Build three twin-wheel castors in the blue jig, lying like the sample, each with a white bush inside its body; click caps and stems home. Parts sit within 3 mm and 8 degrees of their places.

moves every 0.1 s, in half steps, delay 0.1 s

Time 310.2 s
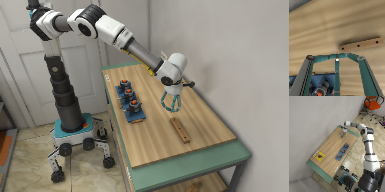C536 R526666457501596528455525414006t500492699i508504699m492505700e444555451

R418472537564500492500
R411476542561500489500
R411480544553502488500
R417484543543504489500
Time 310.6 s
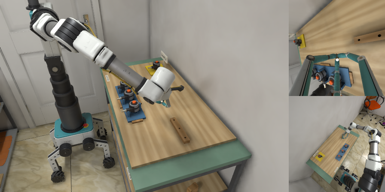C536 R513661465505579562457558430006t500492699i508504699m492505700e427562433

R422488544537504490500t500512496e387608435
R424492546532504489500e373654446
R424496544526506488500e371670465
R423498542524508489500
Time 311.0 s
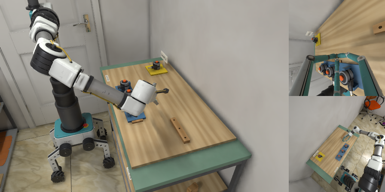C536 R501658473512561578461575447006t500491699i508504699m492505700e406581420

R423496542522508489500
R417496549523512485500
R395500562524518480500
R375508575525528474500
